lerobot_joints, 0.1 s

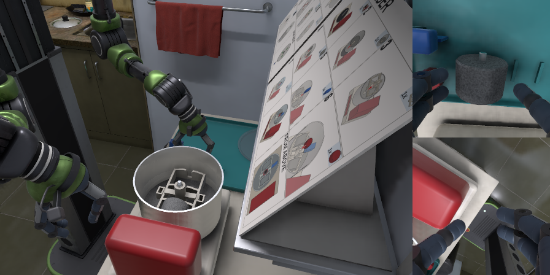R joints 38 -4 127 43 -110 118, 386 -367 1082, 0 0 -100, -71 -71 0, 35, tips 0 -27 145, 12 25 146, -12 25 146. L joints -27 -12 100 -24 -55 -140, 420 93 879, 0 0 -100, 100 10 0, 75, tips 0 46 146, 12 -45 147, -12 -45 147. Torso joints 784. Base. Camera 729 -591 1556, -28 72 -63, 93 36 0
{"right_j1.pos": 37.6, "right_j2.pos": -3.7, "right_j3.pos": 127.1, "right_j4.pos": 42.9, "right_j5.pos": -110.4, "right_j6.pos": 117.6, "right_grip.pos": 28, "right_thumb_x.pos": 0.0, "right_thumb_y.pos": -26.9, "right_thumb_z.pos": 145.0, "right_index_x.pos": 11.5, "right_index_y.pos": 25.3, "right_index_z.pos": 146.3, "right_middle_x.pos": -11.5, "right_middle_y.pos": 25.3, "right_middle_z.pos": 146.4, "left_j1.pos": -26.5, "left_j2.pos": -11.9, "left_j3.pos": 100.2, "left_j4.pos": -24.5, "left_j5.pos": -55.4, "left_j6.pos": -139.6, "left_grip.pos": 59, "left_thumb_x.pos": 0.0, "left_thumb_y.pos": 46.4, "left_thumb_z.pos": 145.8, "left_index_x.pos": 11.5, "left_index_y.pos": -45.4, "left_index_z.pos": 146.7, "left_middle_x.pos": -11.5, "left_middle_y.pos": -45.4, "left_middle_z.pos": 146.7, "t1.pos": 783.7, "forward.pos": 0.0, "left.pos": 0.0, "turn_left.pos": 0.0}

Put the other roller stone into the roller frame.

{"right_j1.pos": 37.6, "right_j2.pos": -3.7, "right_j3.pos": 127.1, "right_j4.pos": 42.9, "right_j5.pos": -110.4, "right_j6.pos": 117.6, "right_grip.pos": 28, "right_thumb_x.pos": 0.0, "right_thumb_y.pos": -26.0, "right_thumb_z.pos": 145.0, "right_index_x.pos": 11.5, "right_index_y.pos": 25.0, "right_index_z.pos": 146.2, "right_middle_x.pos": -11.5, "right_middle_y.pos": 25.2, "right_middle_z.pos": 146.3, "left_j1.pos": -26.7, "left_j2.pos": -11.5, "left_j3.pos": 96.2, "left_j4.pos": -25.7, "left_j5.pos": -52.2, "left_j6.pos": -137.6, "left_grip.pos": 58, "left_thumb_x.pos": 0.0, "left_thumb_y.pos": 44.5, "left_thumb_z.pos": 145.8, "left_index_x.pos": 11.5, "left_index_y.pos": -43.6, "left_index_z.pos": 146.7, "left_middle_x.pos": -11.5, "left_middle_y.pos": -43.6, "left_middle_z.pos": 146.7, "t1.pos": 783.7, "forward.pos": 0.0, "left.pos": 0.0, "turn_left.pos": 0.0}
